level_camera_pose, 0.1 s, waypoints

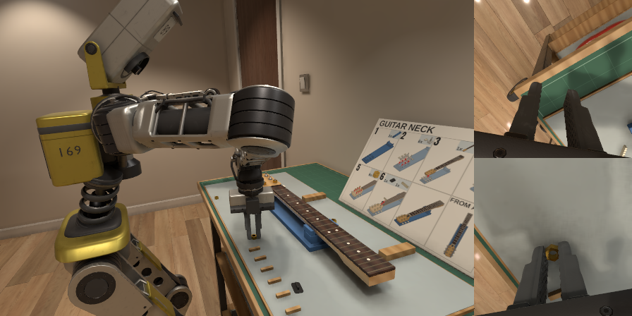R 16 379 639, 0 100 -1, 100 0 4, 13. L -109 238 1205, 0 100 1, 88 0 -48, 25. Base. Camera 402, -2 26 97, 100 8 0
R504595410500600499600500504013 L473559551500600501588500452025 B500500500

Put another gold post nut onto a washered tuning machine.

R504594410500600499600500504000 L473560551500600501587500451025
